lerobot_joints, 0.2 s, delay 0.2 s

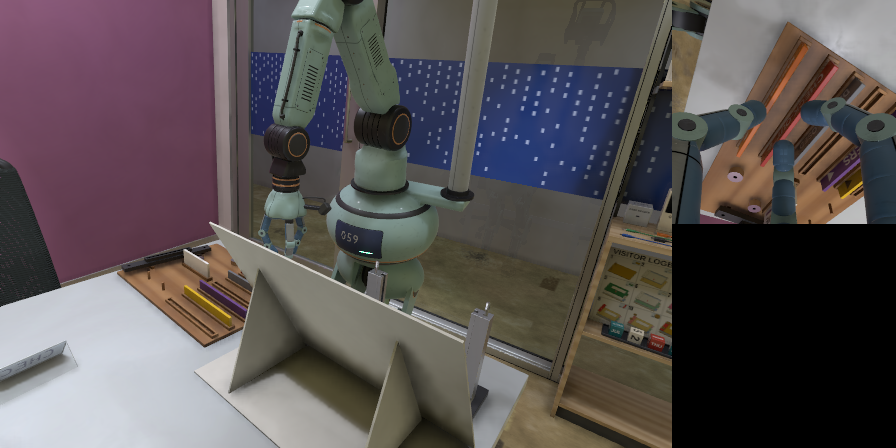R joints 10 23 135 5 15 -6, 313 -60 106, -1 0 -100, 99 -17 -1, 31, tips 0 -24 147, 20 12 146, -21 12 147. Torso joints 282. Base. Camera 994 461 491, -82 -47 -34, -52 85 7
{"j1.pos": 10.2, "j2.pos": 22.8, "j3.pos": 135.4, "j4.pos": 5.4, "j5.pos": 15.1, "j6.pos": -5.5, "grip.pos": 22, "thumb_x.pos": 0.0, "thumb_y.pos": -24.0, "thumb_z.pos": 146.5, "index_x.pos": 20.2, "index_y.pos": 11.6, "index_z.pos": 146.4, "middle_x.pos": -20.7, "middle_y.pos": 11.6, "middle_z.pos": 146.6, "t1.pos": 281.5, "forward.pos": 0.0, "left.pos": 0.0, "turn_left.pos": 0.0}

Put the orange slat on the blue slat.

{"j1.pos": 11.4, "j2.pos": 27.1, "j3.pos": 135.3, "j4.pos": 7.4, "j5.pos": 10.7, "j6.pos": -8.8, "grip.pos": 22, "thumb_x.pos": 0.0, "thumb_y.pos": -24.1, "thumb_z.pos": 146.5, "index_x.pos": 20.4, "index_y.pos": 11.6, "index_z.pos": 146.3, "middle_x.pos": -20.8, "middle_y.pos": 11.6, "middle_z.pos": 146.6, "t1.pos": 281.6, "forward.pos": 0.0, "left.pos": 0.0, "turn_left.pos": 0.0}
